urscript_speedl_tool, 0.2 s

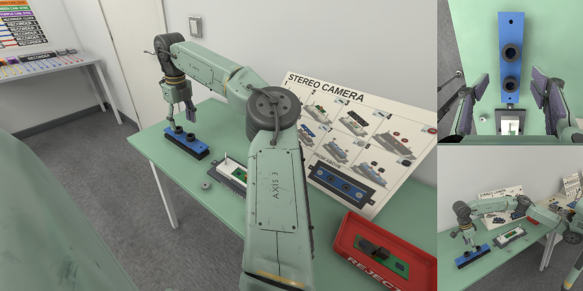R -133 363 566, 1 100 -1, 66 0 75, 71. Base. Camera 477, 0 64 76, 100 0 0

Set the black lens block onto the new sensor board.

speedl(in_tool([0.002, 0.000, 0.007, 0.00, 0.00, 0.00]), a=5)
rq_move(103)
set_base([0.000, 0.000, 0.00])
